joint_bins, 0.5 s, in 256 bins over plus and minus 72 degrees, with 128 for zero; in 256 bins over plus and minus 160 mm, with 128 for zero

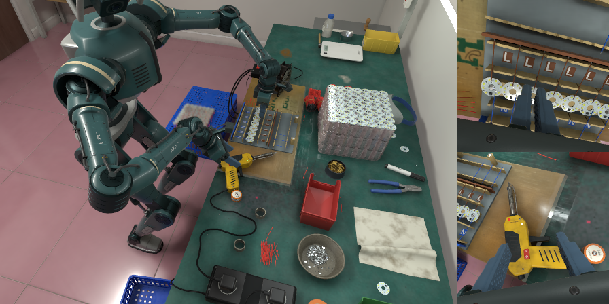R joints 79 58 -99 131 40 -55 59, 438 -138 101, 55 31 -78, 48 -88 -1, 62. L joints 84 34 -99 85 88 -79 47, 505 170 50, -4 1 -100, -7 -100 0, 7. Torso joints 338. Base. Camera 550 -822 868, -12 67 -73, 98 19 1

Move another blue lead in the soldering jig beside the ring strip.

128 128 128 128 128 128 128 145 125 95 133 81 129 128 114 19 128 128 128 128
